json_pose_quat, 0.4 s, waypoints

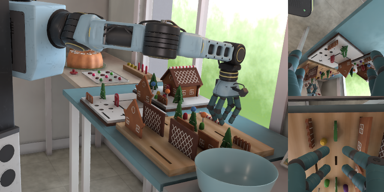R 360 -612 944, 0 0 -100, -86 51 0, 20, tips 19 -18 131, 19 18 131, -19 18 131, -19 -18 131. L 414 219 1057, 15 -51 -85, 97 25 3, 112, tips 19 66 131, 19 -66 131, -19 -66 131, -19 66 131. Base. Camera -769 -978 1352, 82 49 -29, 53 -85 6
{"right": {"position": [0.360, -0.612, 0.944], "rotation": [0.001, 0.493, -0.870, 0.000], "gripper": 0.020, "thumb": [0.019, -0.018, 0.131], "index": [0.019, 0.018, 0.131], "middle": [-0.019, 0.018, 0.131], "ring": [-0.019, -0.018, 0.131]}, "left": {"position": [0.414, 0.219, 1.057], "rotation": [0.226, 0.590, 0.759, -0.159], "gripper": 0.112, "thumb": [0.019, 0.066, 0.131], "index": [0.019, -0.066, 0.131], "middle": [-0.019, -0.066, 0.131], "ring": [-0.019, 0.066, 0.131]}, "base": [0.000, 0.000, 0.000]}

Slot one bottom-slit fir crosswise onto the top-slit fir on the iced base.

{"right": {"position": [0.360, -0.612, 0.880], "rotation": [0.001, 0.496, -0.868, 0.000], "thumb": [0.019, -0.019, 0.131], "middle": [-0.019, 0.019, 0.131], "ring": [-0.019, -0.019, 0.131]}}
